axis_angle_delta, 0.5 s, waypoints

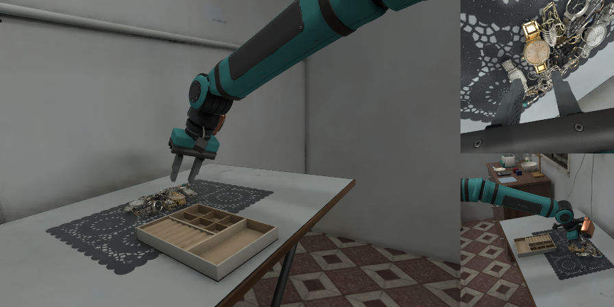R 630 -791 60, 36 -27 -89, 91 31 27, 37. Camera 600 -80 234, -13 -98 -17, -99 14 -5

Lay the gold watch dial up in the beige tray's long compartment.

position: 1.4 0.0 0.1; rotation: 0.58 -0.79 -0.21 8.9
